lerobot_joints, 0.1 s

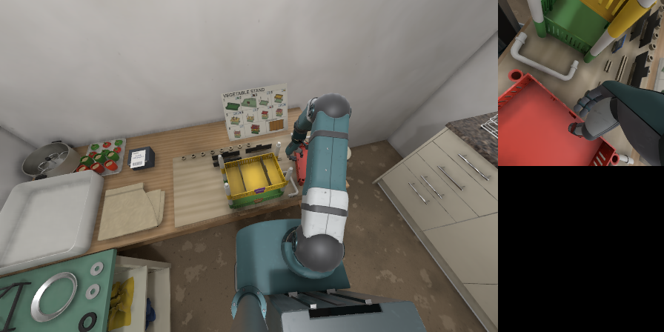R joints 13 59 87 34 -97, 569 -153 78, -6 -60 -80, 8 79 -60, 23, tips 15 28 124, 24 67 126, 6 66 125. Torso joints 778. Base. Head -4 58. Camera 9 169 895, 53 -3 -84, -6 -100 0
{"j1.pos": 13.0, "j2.pos": 58.9, "j3.pos": 86.8, "j4.pos": 34.3, "j5.pos": -97.1, "grip.pos": 24, "thumb_x.pos": 14.5, "thumb_y.pos": 27.9, "thumb_z.pos": 124.5, "index_x.pos": 24.0, "index_y.pos": 66.7, "index_z.pos": 125.7, "middle_x.pos": 6.0, "middle_y.pos": 65.8, "middle_z.pos": 125.4, "t1.pos": 777.6, "forward.pos": 0.0, "left.pos": 0.0, "turn_left.pos": 0.0, "pan.pos": -3.6, "tilt.pos": 57.6}

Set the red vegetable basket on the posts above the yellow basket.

{"j1.pos": 12.9, "j2.pos": 61.7, "j3.pos": 85.4, "j4.pos": 32.7, "j5.pos": -97.0, "grip.pos": 24, "thumb_x.pos": 14.6, "thumb_y.pos": 27.7, "thumb_z.pos": 124.5, "index_x.pos": 24.0, "index_y.pos": 66.8, "index_z.pos": 125.7, "middle_x.pos": 6.0, "middle_y.pos": 65.9, "middle_z.pos": 125.3, "t1.pos": 777.6, "forward.pos": 0.2, "left.pos": 0.0, "turn_left.pos": 0.0, "pan.pos": -3.6, "tilt.pos": 57.6}
